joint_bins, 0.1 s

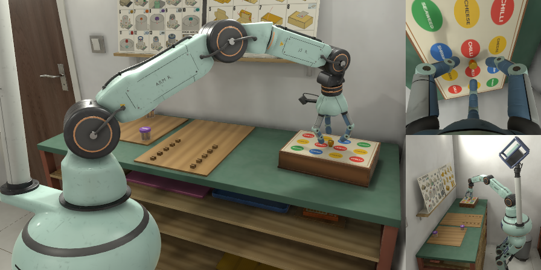R joints 42 53 51 10 62 -6, 525 -460 101, 16 -5 -99, 75 -64 16, 55, tips 0 -37 147, 30 17 147, -30 18 147. Torso joints 280. Base. Camera -564 -574 535, 82 43 -37, 45 -89 -5

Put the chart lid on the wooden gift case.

128 126 124 128 135 129 151 128 128 128 128 128 128 128 128 128 128 128 128 128
